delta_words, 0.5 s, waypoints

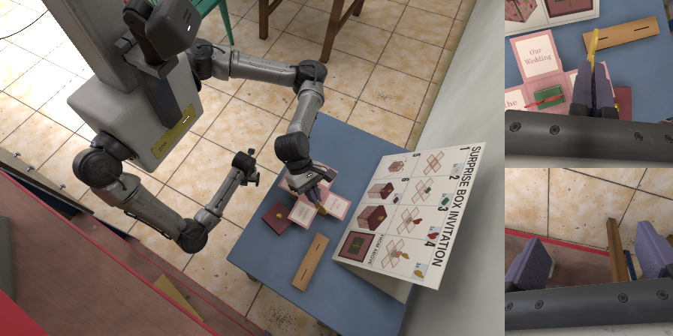R -70 1087 485, -3 100 2, 99 3 -10, 94. L 153 752 278, 40 71 -58, -83 0 -56, 2. Base. Camera 1687, -3 89 45, 100 4 0

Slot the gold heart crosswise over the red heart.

R right 0 L right 3 down 5 away 68 ccw 22 close 2
